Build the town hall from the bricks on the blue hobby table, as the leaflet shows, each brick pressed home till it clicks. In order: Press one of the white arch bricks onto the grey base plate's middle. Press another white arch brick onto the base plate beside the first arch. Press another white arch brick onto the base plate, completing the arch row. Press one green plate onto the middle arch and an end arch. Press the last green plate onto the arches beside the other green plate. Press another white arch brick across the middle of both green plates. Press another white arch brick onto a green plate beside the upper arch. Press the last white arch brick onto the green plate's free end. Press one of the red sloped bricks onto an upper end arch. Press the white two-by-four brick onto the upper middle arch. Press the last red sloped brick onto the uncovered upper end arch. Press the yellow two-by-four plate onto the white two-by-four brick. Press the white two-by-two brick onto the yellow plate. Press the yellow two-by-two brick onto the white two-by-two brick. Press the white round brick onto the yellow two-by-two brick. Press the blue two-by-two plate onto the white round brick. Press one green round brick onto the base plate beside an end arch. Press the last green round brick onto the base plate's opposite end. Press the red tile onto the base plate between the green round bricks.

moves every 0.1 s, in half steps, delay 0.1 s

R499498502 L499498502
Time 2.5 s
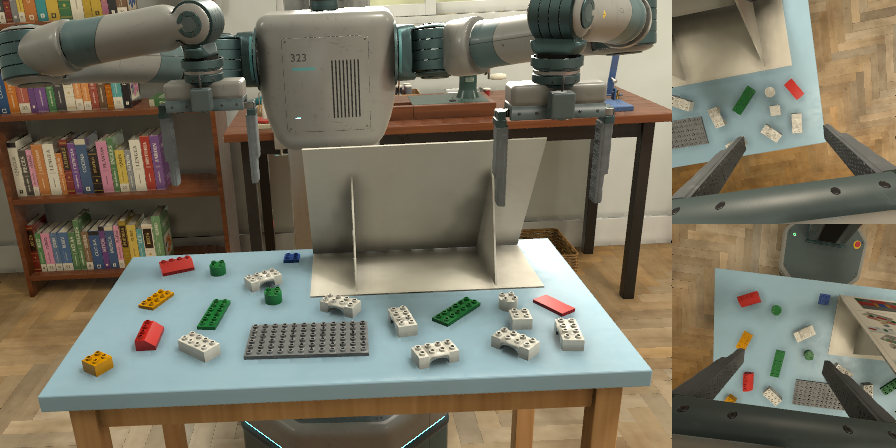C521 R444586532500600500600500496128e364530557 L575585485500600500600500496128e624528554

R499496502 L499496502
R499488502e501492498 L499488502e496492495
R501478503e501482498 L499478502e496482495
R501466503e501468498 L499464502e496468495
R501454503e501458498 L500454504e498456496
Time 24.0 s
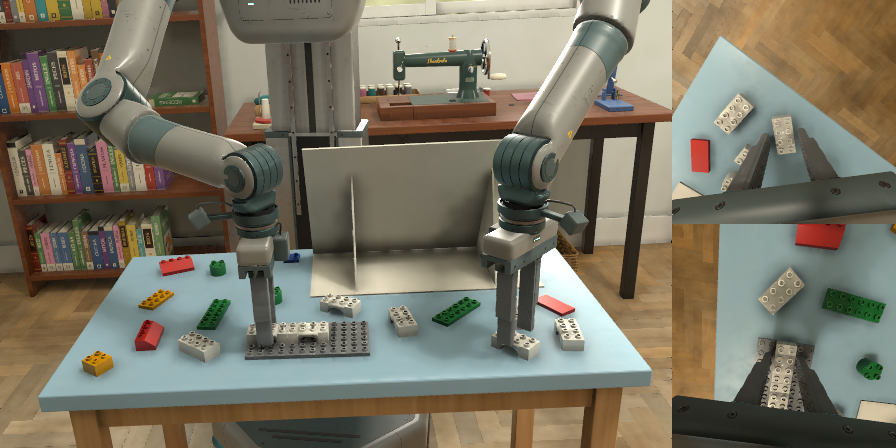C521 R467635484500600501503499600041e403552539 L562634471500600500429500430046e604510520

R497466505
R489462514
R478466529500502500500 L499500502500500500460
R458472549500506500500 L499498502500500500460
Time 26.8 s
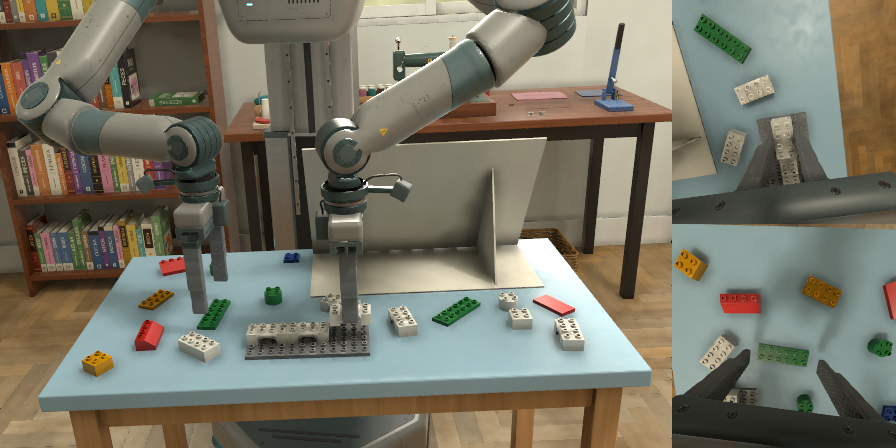C521 R441629509500600500513500599109e370555556 L499627483500600500497500400031e571518503

L498498503
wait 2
L499506502
L501516503
L501522503
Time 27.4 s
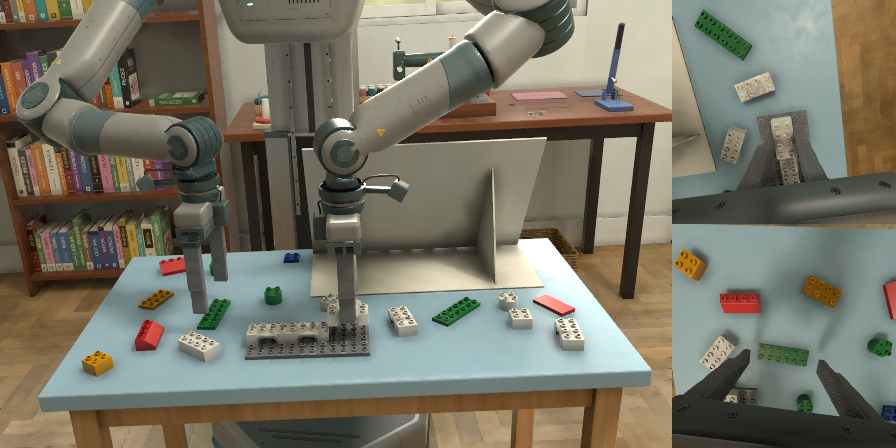C521 R441629509500600500513500599109e370555556 L499628483500600500497500400031e570519503

L501524503
L499520502
L499518502
L499516502
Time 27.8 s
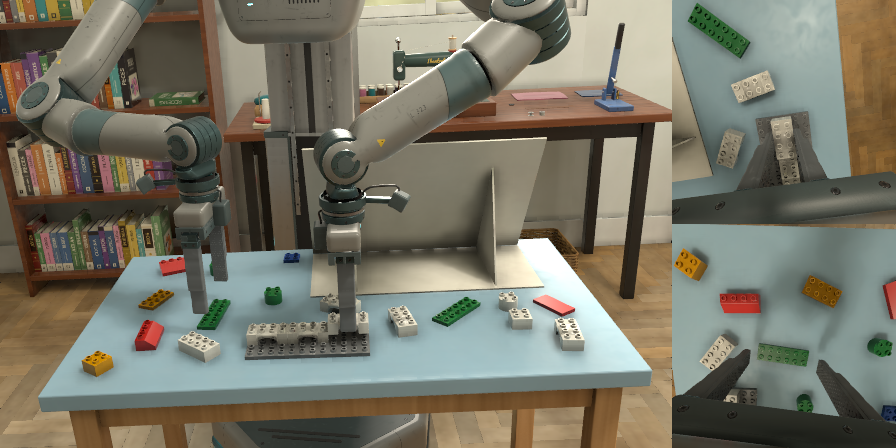C521 R441629509500600500513500599109e370555556 L499632483500600500497500400031e569521504

L499514502
L499516502
L499516502
L499516502
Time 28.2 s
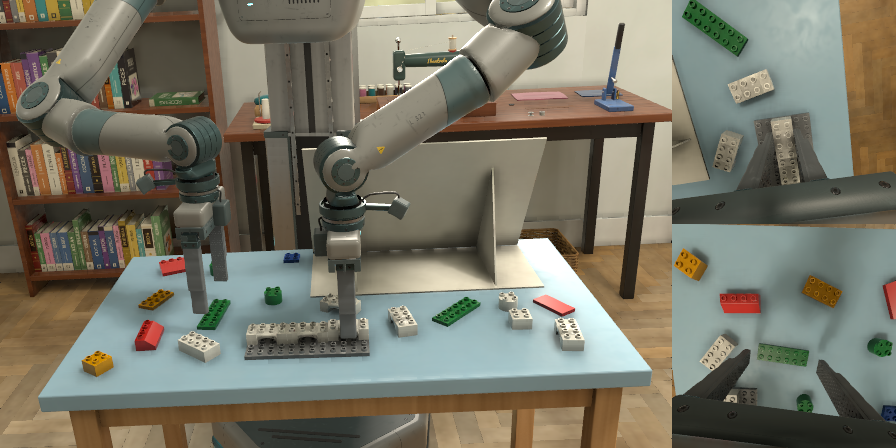C521 R441629509500600500513500599109e370555556 L499634483500600500497500400031e569523504

L501518503
hold
hold
L501506503
L501500503
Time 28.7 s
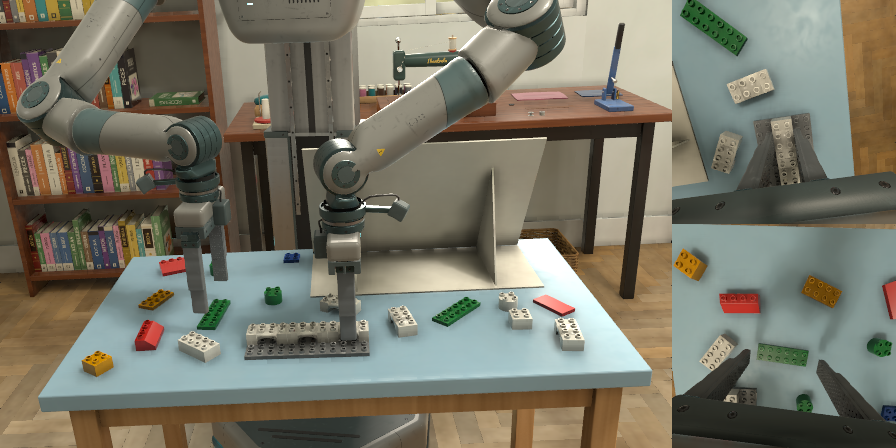C521 R441629510500600500513500599109e371555556 L499635483500600500497500400031e568523504

hold
hold
hold
R499516502498500499488 L499498502500500500510
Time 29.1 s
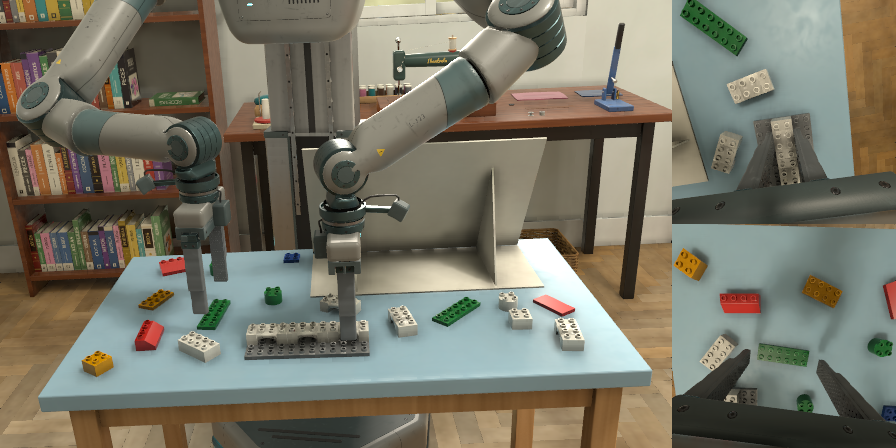C521 R441629509500600500513500599109e370555556 L499635483500600500497500400031e569523504

R500534500
R500544500
R502540501 L499494502
R501528503 L501480503
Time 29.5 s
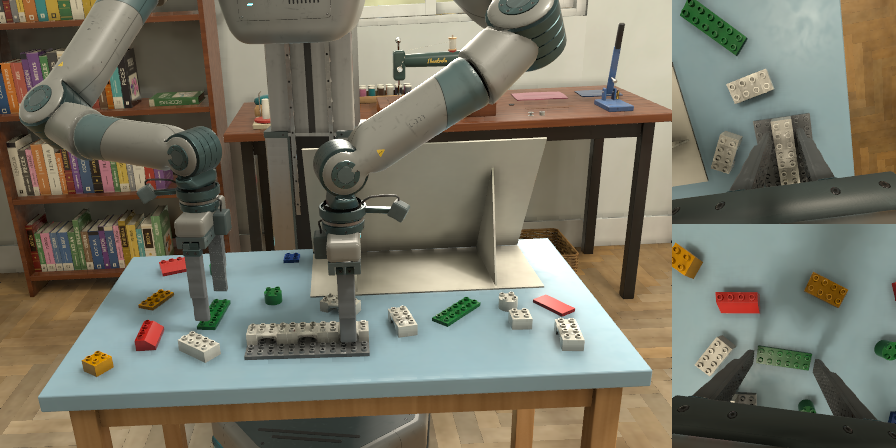C521 R441635509500600500513500599097e372557557 L499635483500600500497500400041e568523504

R502514501500500500494 L502464504e509476494
R500504500 L516458508499496502500
L534460514500488500504
R499502502 L564466525500472500500
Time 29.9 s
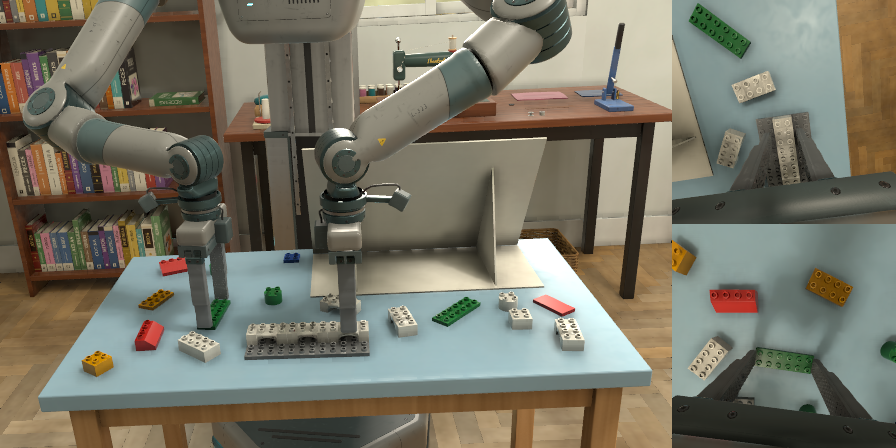C521 R441637509500600500513500599091e372558558 L501629484500600500499500400045e572520504

R499504502 L588468537500456500500
R501506503 L608472545500442500500
R501504503500500500460 L620478552500434500500
R501504503500500500460 L624488557500432500500e613484564
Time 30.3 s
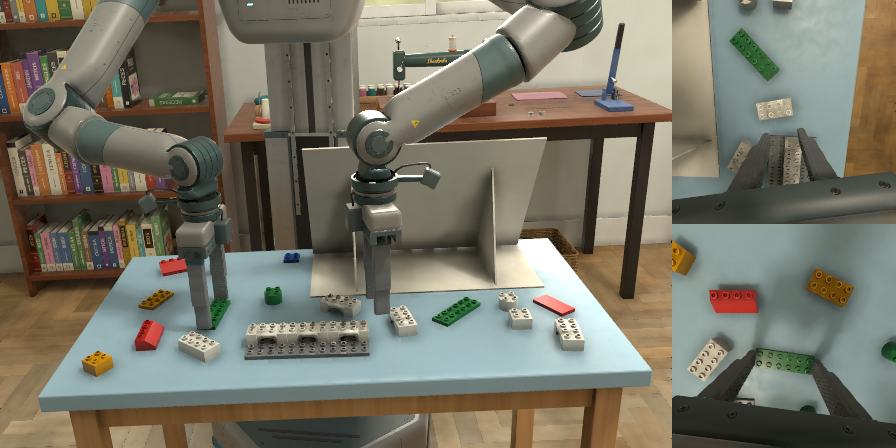C521 R441637509500600500513500599089e372558558 L516625490500600500526500403045e588517511

R501504503500500500490 L625500560500430500500
R501504503500500500490 L620512557500432500500
R501504503500500500490 L611520552501436498500
L594522541501452498500
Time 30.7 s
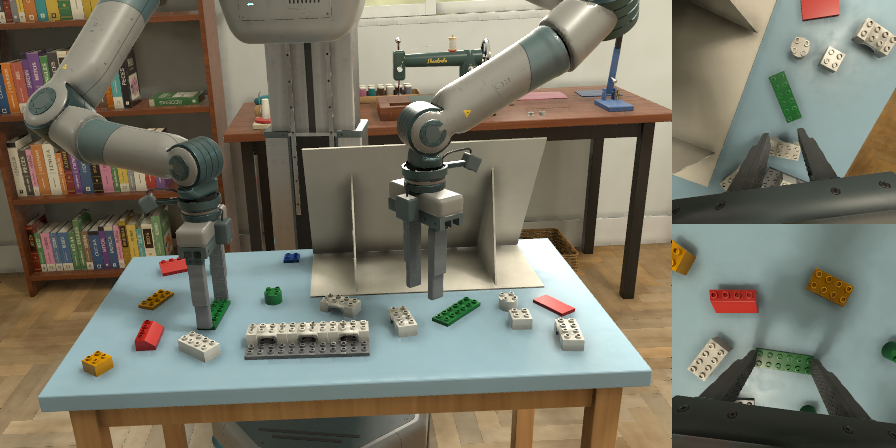C521 R441637509500600500513500599089e372558558 L535626498500600499559500420045e605516522

R499500502500498500500 L571518529501466498500
R501484503500488500500e496486488 L545512518500482500500
R503466499500476500500e493474477 L522506511
R515446491500454500500
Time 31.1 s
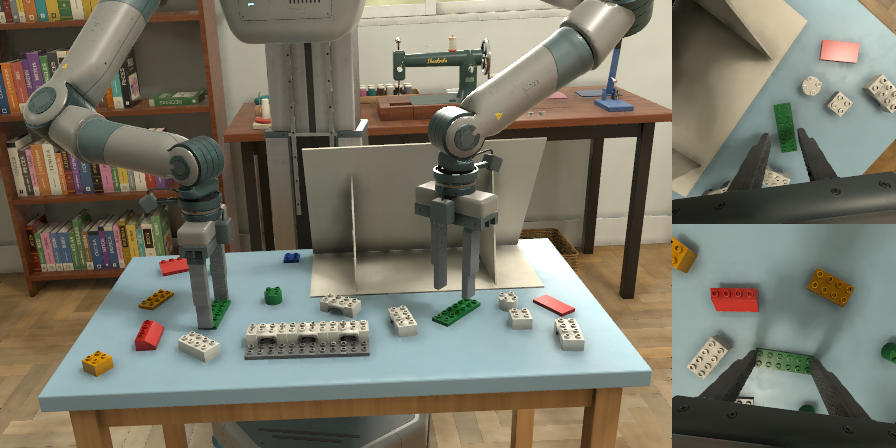C521 R441635509500600500508500600089e372556556 L544629502500600500571500429045e611516528

R529438483500434500500
R543438472500418500500
R551444466501412498500
R556454459501410498500
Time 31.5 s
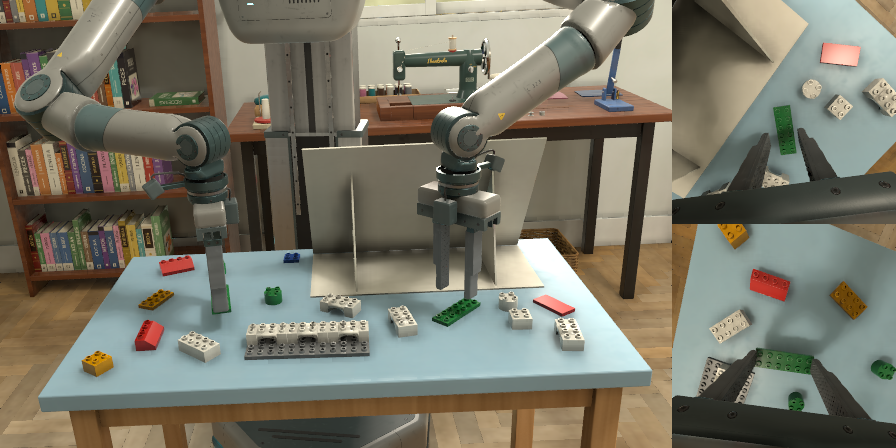C521 R447626505500600500469500595089e374549548 L545629502500600500571500429045e611516529

R560464452501410498500
R562478449500408500500
R561490446500408500500
R562504444498408499500
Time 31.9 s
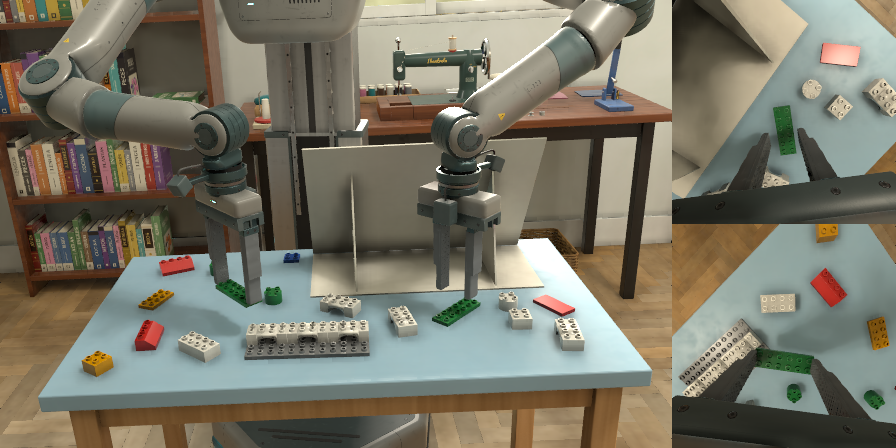C521 R457622497500600501428499569089e383543538 L545629502500600500571500429045e611516529

R562512444498408499500
R560518448498410499500
R555520452498416499500
R546520460498430499500
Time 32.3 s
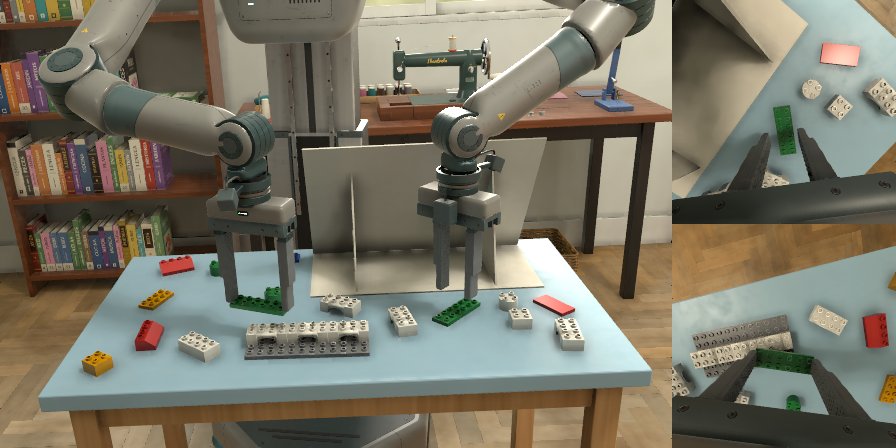C521 R466625488500600501404500527089e395539531 L545629502500600500571500429045e611516529

R534516471498446499500
R521510485498466499500
R509504494
hold
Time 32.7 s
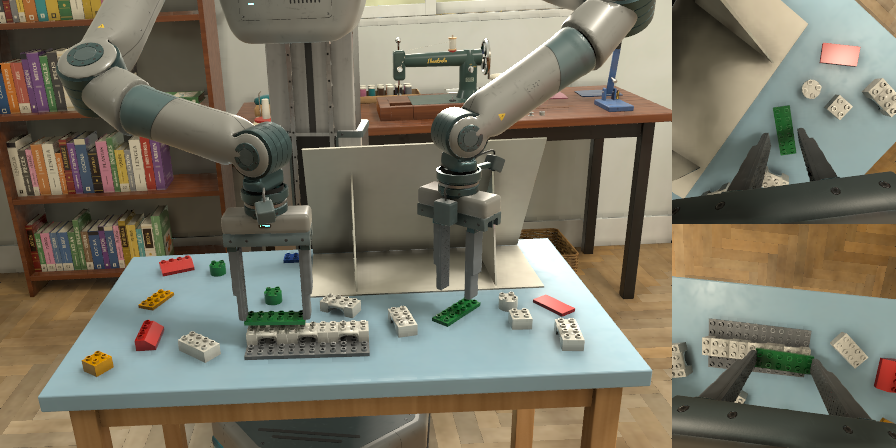C521 R471627484500600500400500503089e402538529 L545629502500600500571500429045e611516529

hold
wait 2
R498502499
R498506499
R498512499
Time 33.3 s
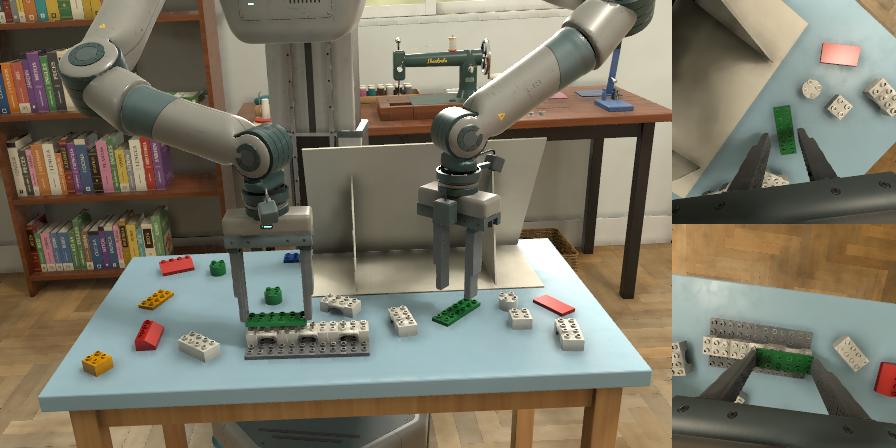C521 R471628484500600500400500503089e402538529 L545629502500600500571500429045e611516529

R497516501
R497522501
R498526503
R498530503
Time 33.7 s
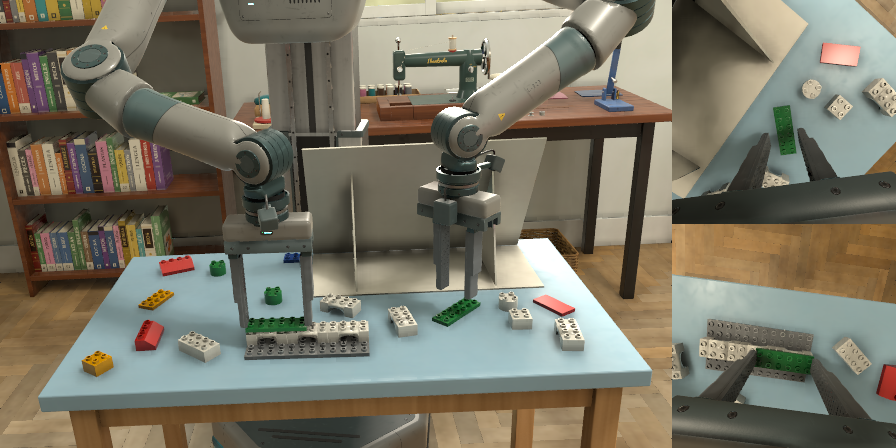C521 R471630484500600500400500503089e403538529 L545629502500600500571500429045e611515529

R498538503
hold
R498532503
R498516503
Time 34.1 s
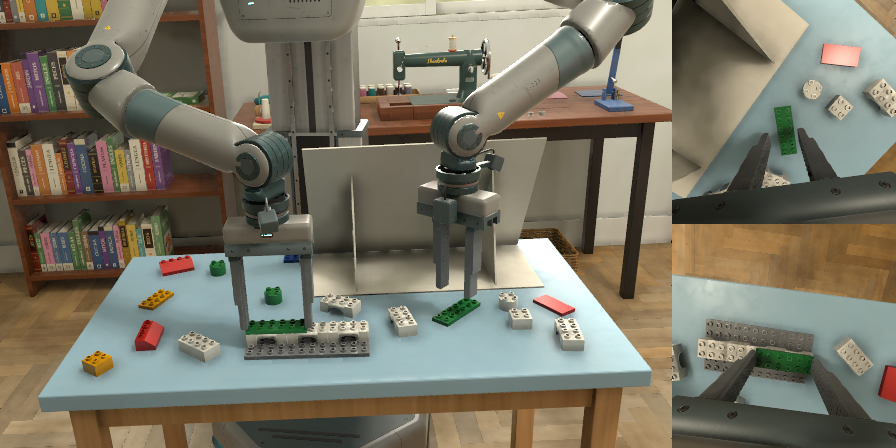C521 R471631484500600500400500503089e404539529 L544629503500600500571500429045e611516528

R498504503
R498500503
hold
hold
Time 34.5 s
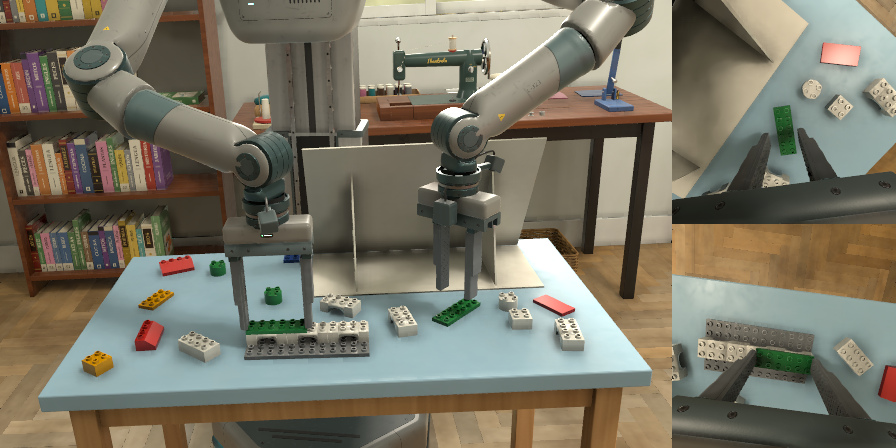C521 R471631484500600500400500503089e403539529 L545629502500600500571500429045e611516529

hold
hold
hold
L500516500500500500488
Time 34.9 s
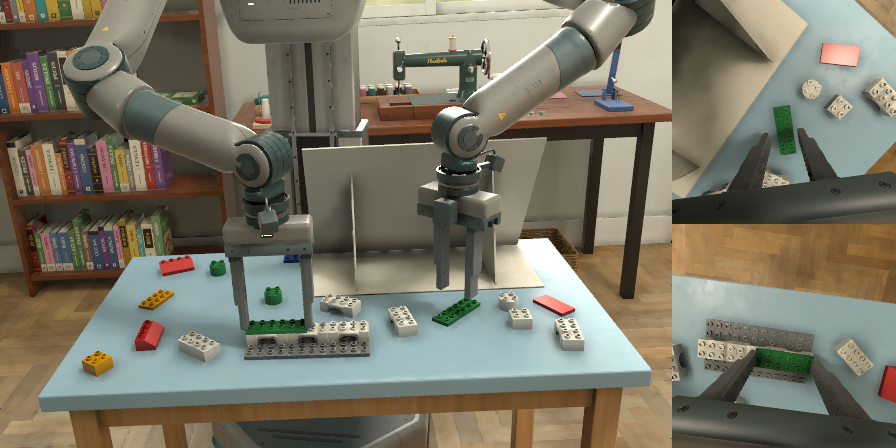C521 R471631484500600500400500503089e403539529 L545629502500600500571500429045e611516529

R498498503500500500510 L500534500
L500544500
R499498502 L499542502
R499496502 L500528500
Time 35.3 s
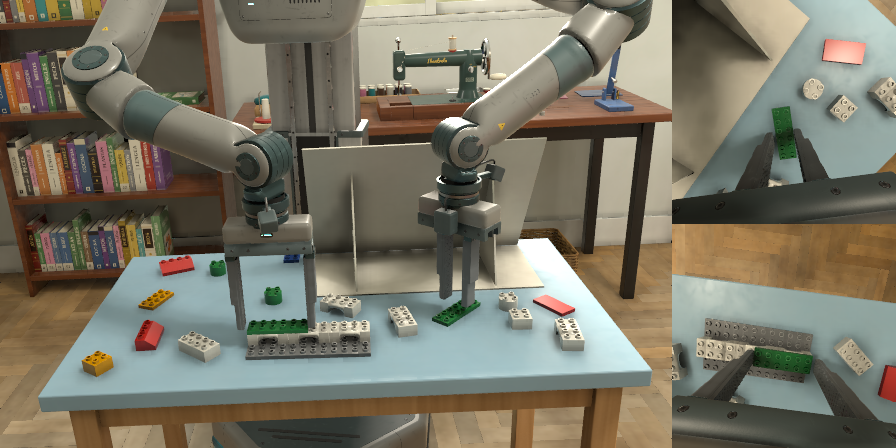C521 R471631484500600500400500503099e403539529 L545635502500600500571500429033e610519528

R499494502 L499514502500500500494
R497486505 L499504502
R489474510
R472462523 L499502502
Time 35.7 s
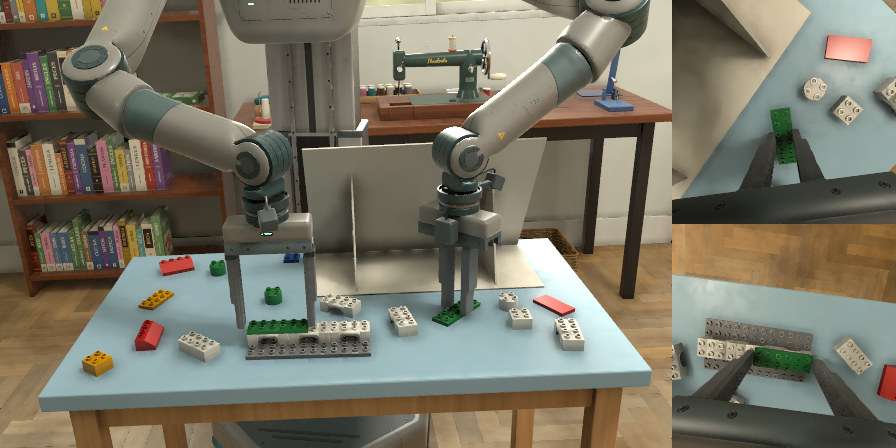C521 R471629484500600500400500503099e402538529 L545637502500600500571500429027e609520528

R452452536500500500460 L499504502
R428446550500500500460
R406442558500500500460e388470518 L498502503500500500473
R394448559500500500487e381468526
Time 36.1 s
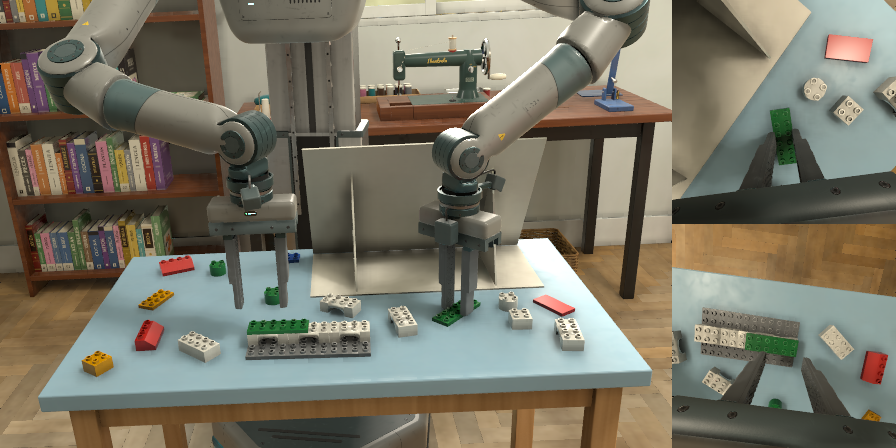C521 R461621490500600499400500503051e388535531 L545637502500600500571500429027e609520528

R394456555
R407466544
R426474532 L499502502
R454484521
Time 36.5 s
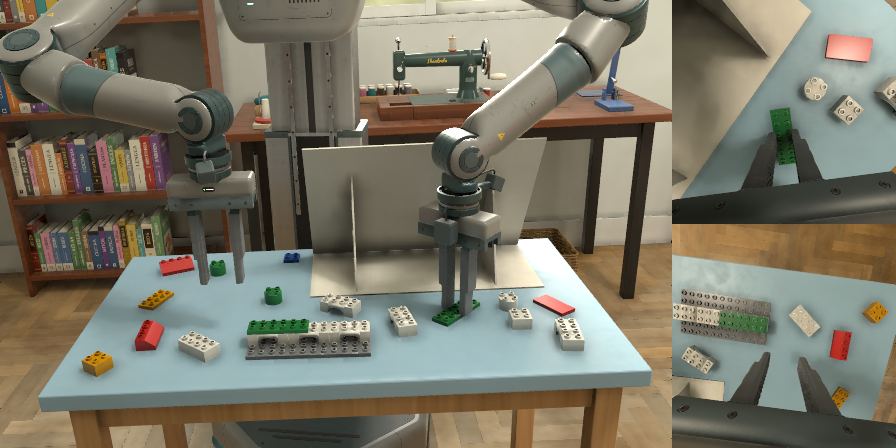C521 R446615498500600499400500503046e372531536 L545637502500600500571500429025e609520528

L499500502
L496486502500504500500
L488468500500510500500
L467448492498520499500e489476477
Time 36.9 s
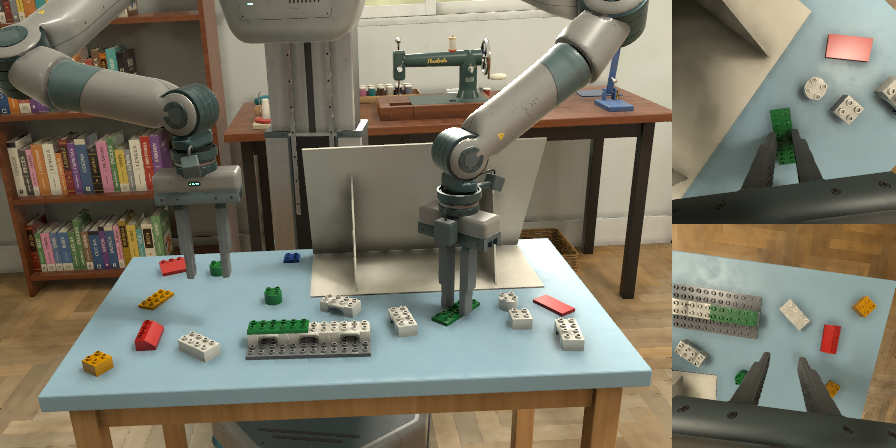C521 R444615499500600500400500503046e369530537 L544636502500600500569500428025e609519528

R498498503 L443438486498532499500
L413438477500542500500
L394442470501550498500
L379452464501554498500
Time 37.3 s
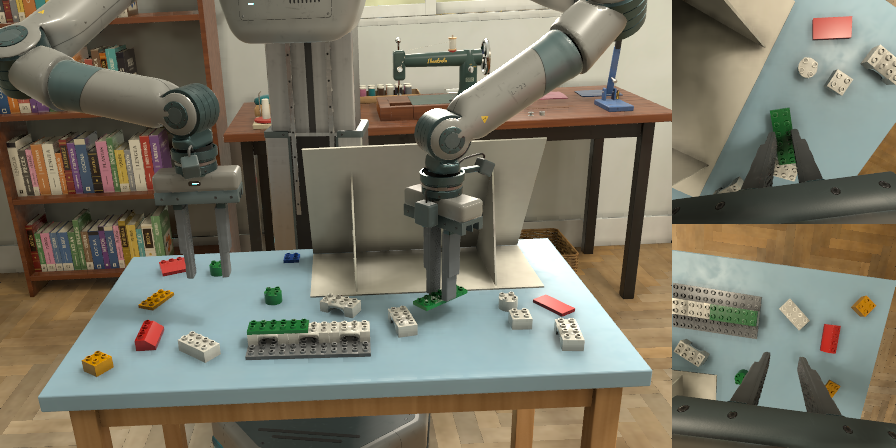C521 R443614499500600500400500503046e369530537 L533627498500600500554500416025e603516521

L374464456500556500500e398492421
L373480451500556500500
L372496448500556500500
L377510448500554500500
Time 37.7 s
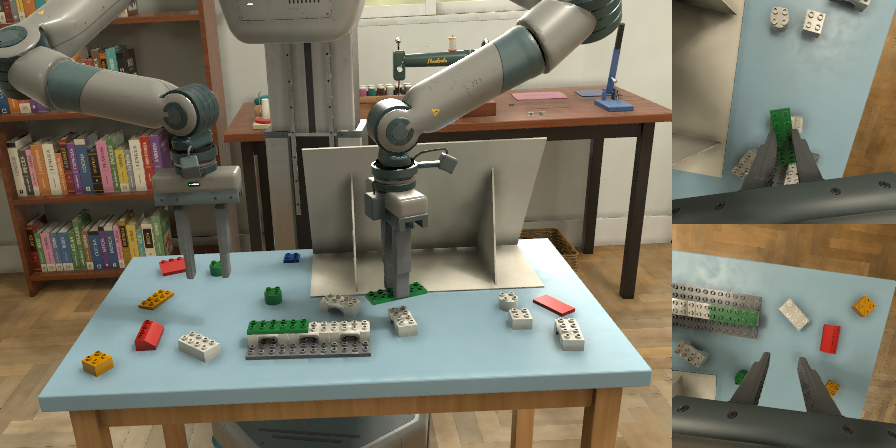C521 R443615499500600500400500503046e369530537 L514623491500600501526500403025e587516509

L385516451499550502500
L405518461497542501500
L428514472497532501500
L456510485497520501500
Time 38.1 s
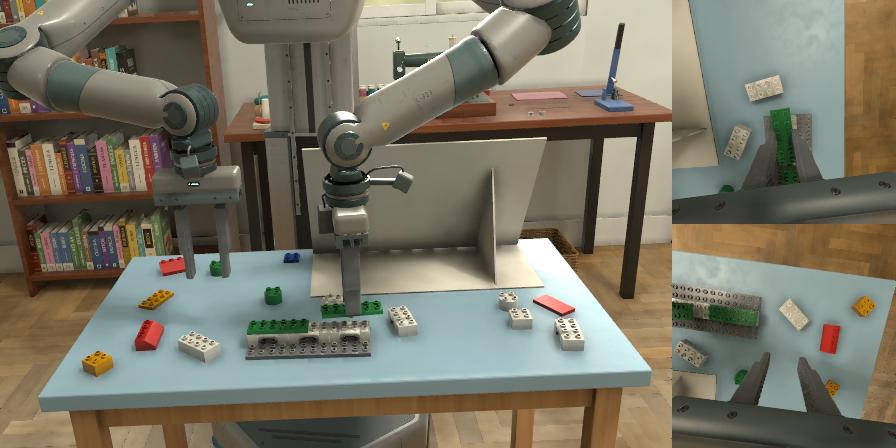C521 R443615499500600500400500503046e369530537 L498626484500600500502500400025e570518503

hold
hold
hold
hold
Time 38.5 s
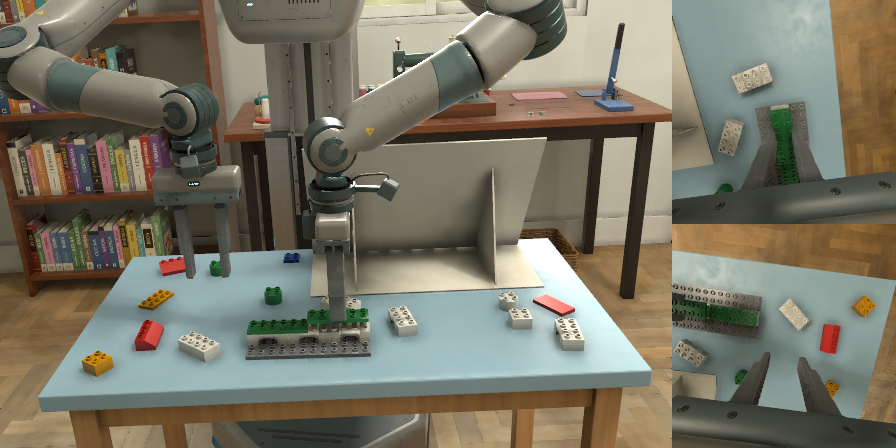C521 R443614499500600500400500503046e369530537 L495626483500600500497500400025e568519502

hold
hold
hold
L502498501
R499498502
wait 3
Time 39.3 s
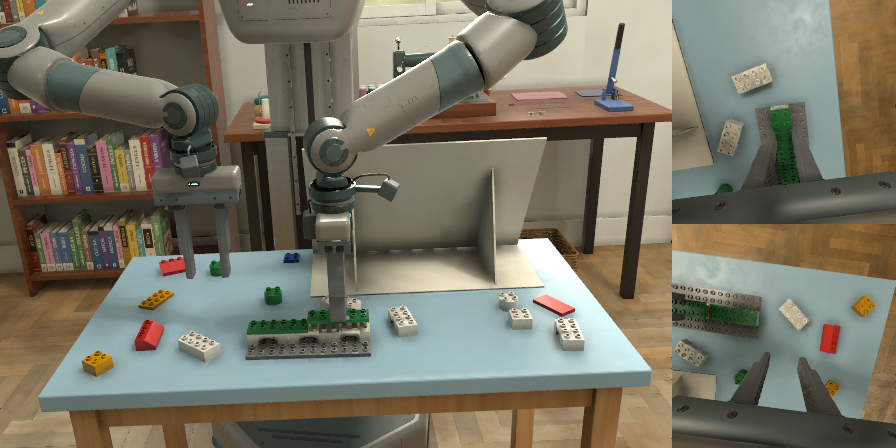C521 R443615499500600500400500503046e369530537 L495626483500600500497500400025e568519502

L502500504
L504502505500502500500
L504508505
L502512504
L501512503
L498510503500500500500
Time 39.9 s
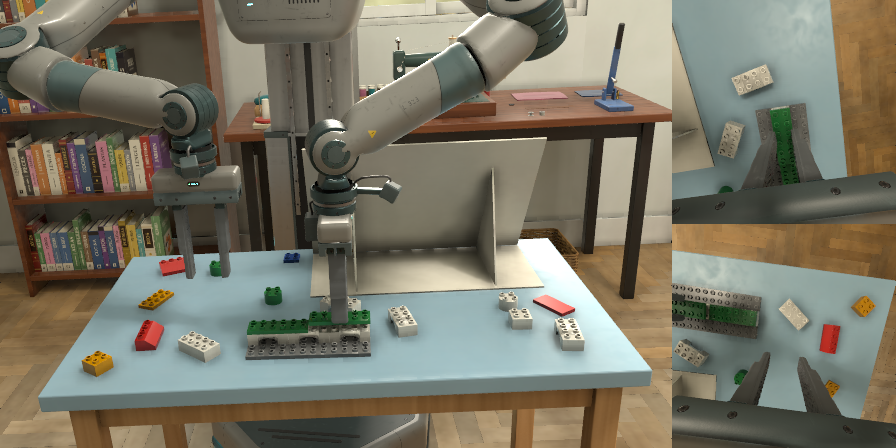C521 R443614499500600500400500503046e369530537 L496628483500600500497500400025e568520503

L496506502
L496504502
L499504502
L499504502
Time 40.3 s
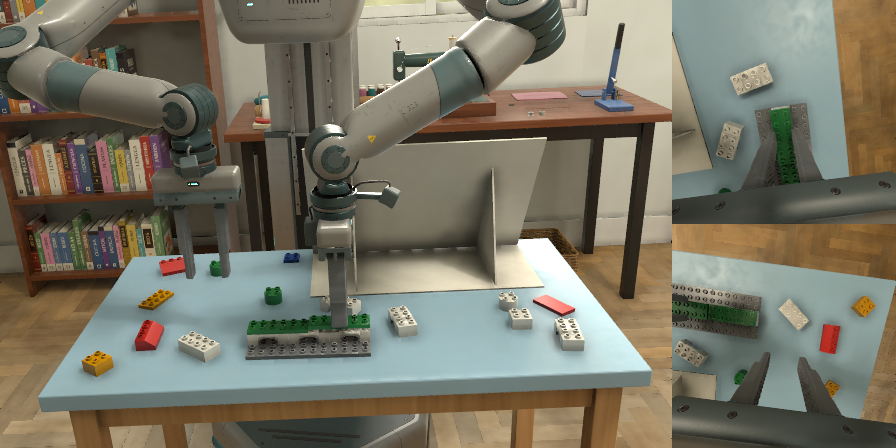C521 R443615499500600500400500503046e369530537 L495629483500600500497500400025e567521503

L501512503
L501522503
L501530503
L501538503e485518502
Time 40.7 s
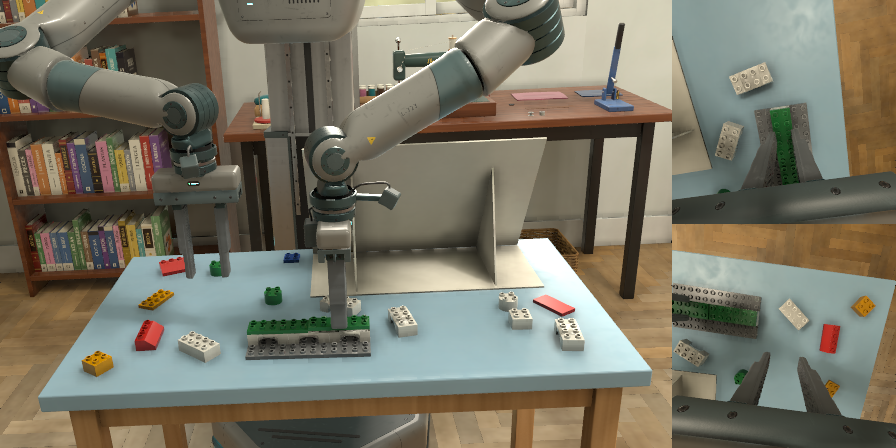C521 R443614499500600500400500503046e369530537 L495630483500600500497500400025e567521503

L501538503
L501532503
L501516503
L501504503
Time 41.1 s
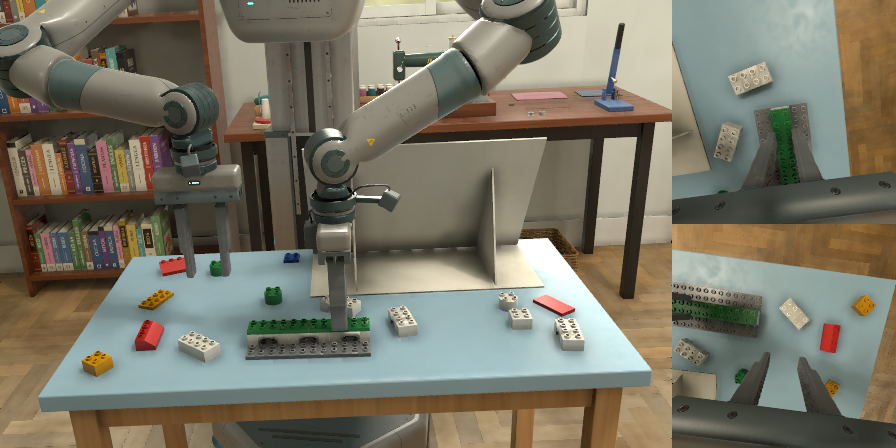C521 R443614499500600499400500503046e369530537 L495631483500600500497500400025e566521503

L501500503
hold
hold
hold
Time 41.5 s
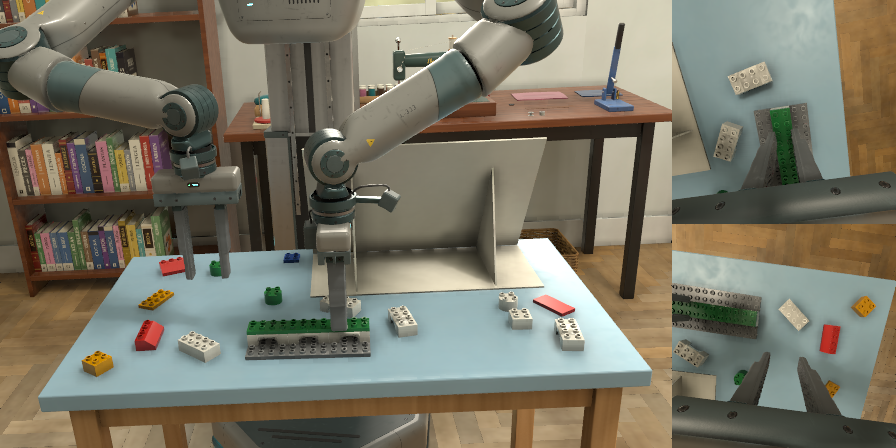C521 R443615499500600500400500503046e369530537 L495631483500600500497500400025e567521503

hold
hold
hold
L501498503500500500510
hold
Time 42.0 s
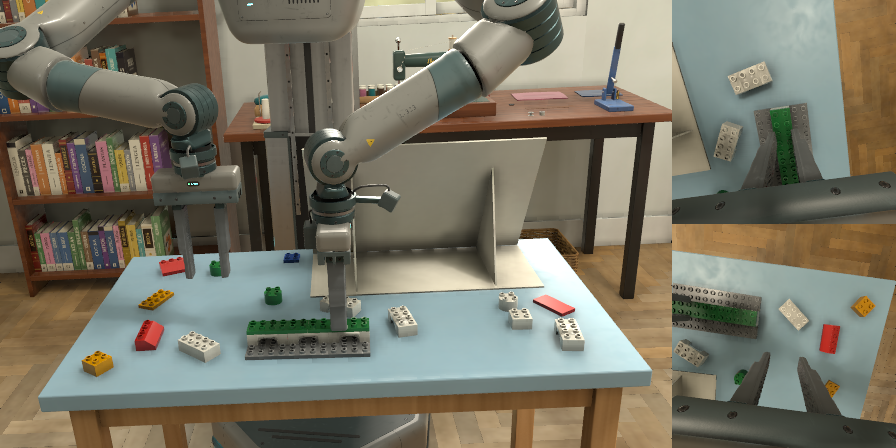C521 R443614499500600500400500503046e369530537 L495630483500600500497500400032e567521503

hold
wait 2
L499496502
L501494503
L505486503
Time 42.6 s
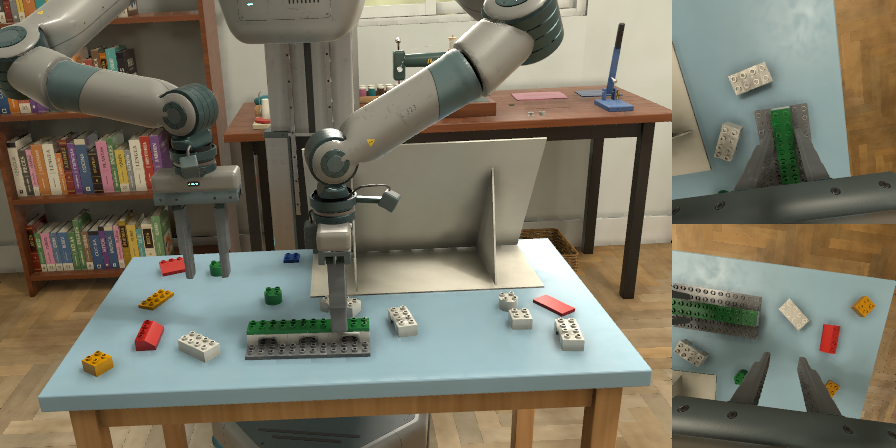C521 R443614499500600500400500503046e369530537 L495630483500600500497500400035e567521503

R503500502500502500532 L513478501500498500500
R521506508500506500500 L537474501500490500500
R546514514500512500500 L564472499500478500511
R578524522500520500500 L594472499500460500500
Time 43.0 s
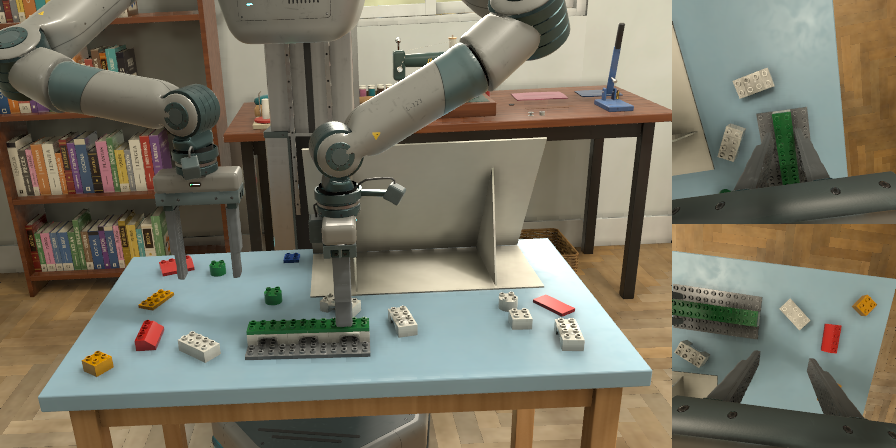C521 R446615500500600500400500505078e371531537 L500627483500600500501500400036e572518504

R605530527500528500500 L617472496500444500500
R625536529500534500500 L630474498500432500500e607474544
R634538530500536500500 L638476497500426500500
R637536529500536500500 L640478494500424500500
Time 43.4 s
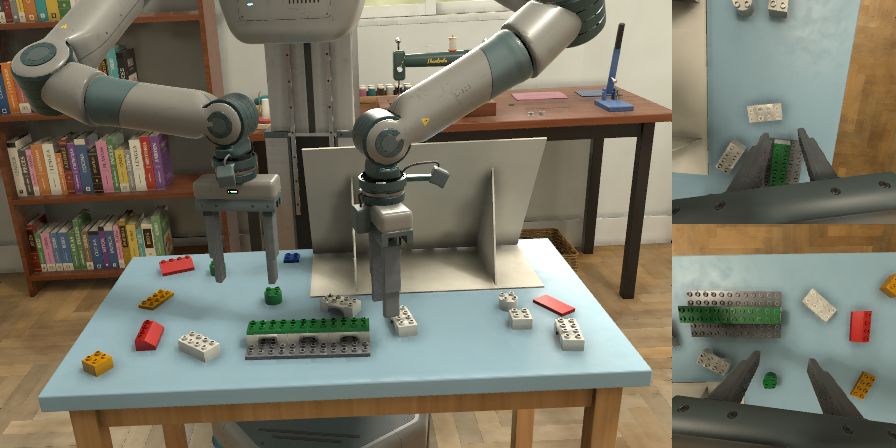C521 R463621503500600500402500522078e385539534 L519623482500600500533500406046e588515510

R638534528500536500500 L639484491500424500500
R635532528500536500500 L638490488500424500500
R628528524498534499500 L639498487500424500500e576482556
R609524522498528499500 L639506487500424500500
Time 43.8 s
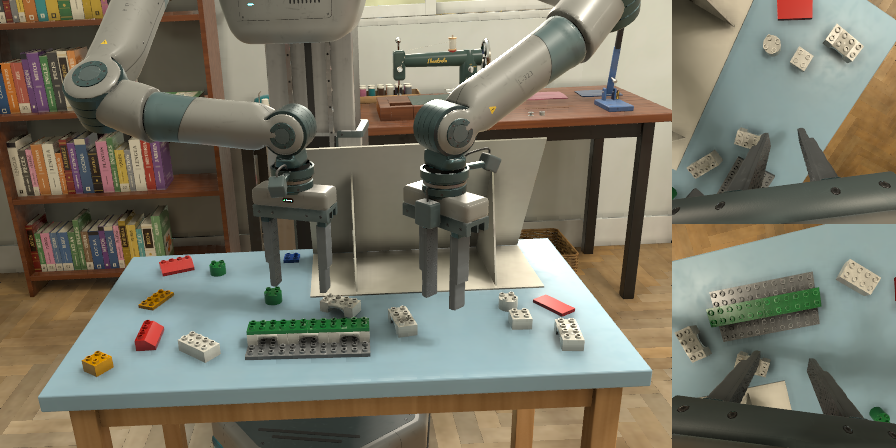C521 R485626507500600501408499540078e405547534 L541622480499600500569500427046e604512520

R582516515498522499500 L639512487501424498500
R549510511 L637518487501424498500
R525504506 L637520487501426498500
L632524491498430499500
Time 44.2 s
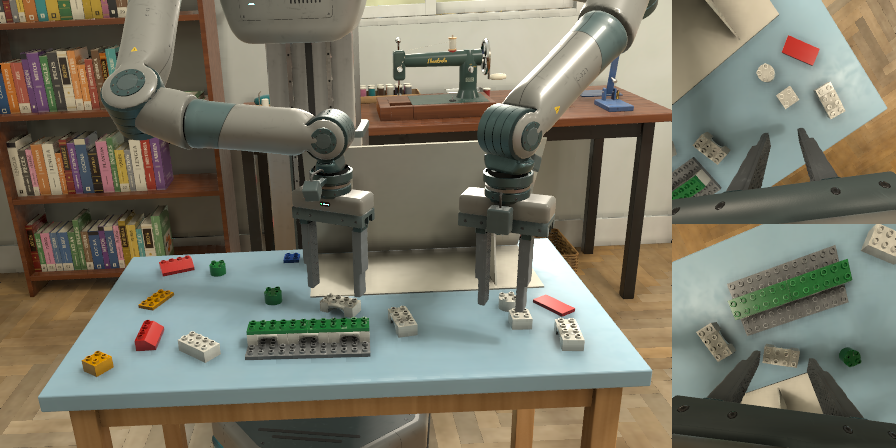C521 R495629509500600501413499549078e415549535 L563624478500600501592501461046e613510528

L625524494498438499500
L603520497498456499500e524498529
L578516499
L547510500
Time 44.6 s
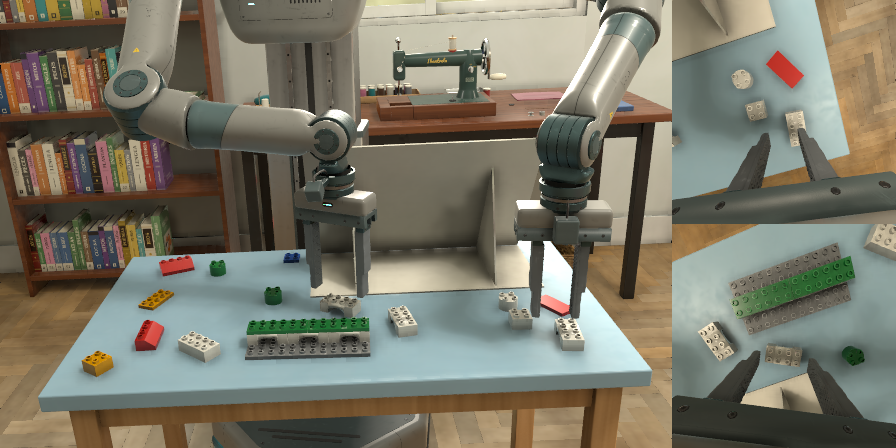C521 R496629509500600500413500549078e416550535 L580628476500600500599500488046e618510534

L523504500
hold
hold
hold
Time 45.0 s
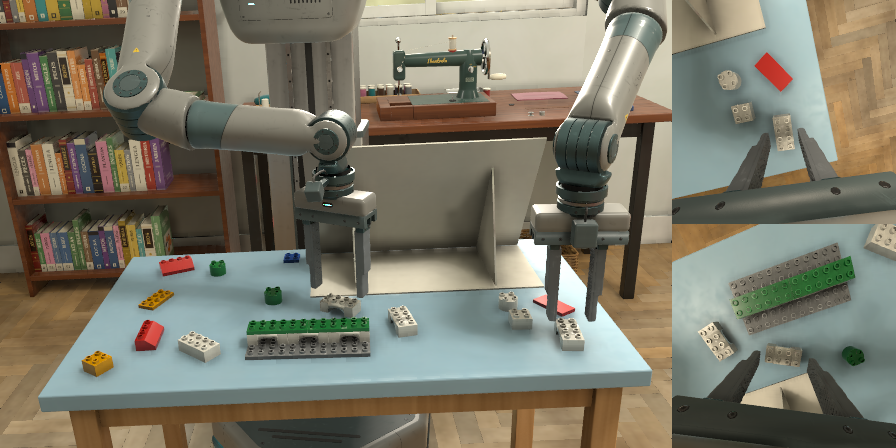C521 R496629509500600500413500549078e416550535 L584629476500600500599500489046e619510535

R499514502
R500532500500502500500
R500540500
R500538500
hold
